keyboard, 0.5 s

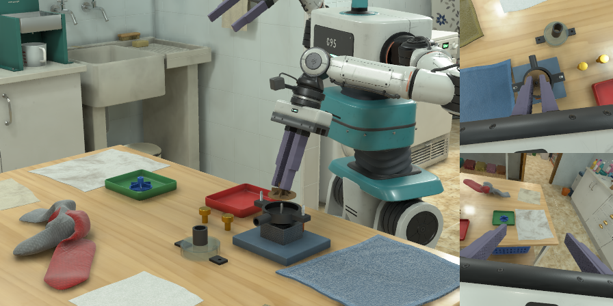R -18 274 2242, -75 54 -38, -50 -10 86, 128. L 106 521 1516, -29 93 -22, -61 0 79, 15. Base. Camera 668, 0 29 96, 100 1 0

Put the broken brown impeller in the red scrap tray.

L> a20 r11 w67 e9 x15
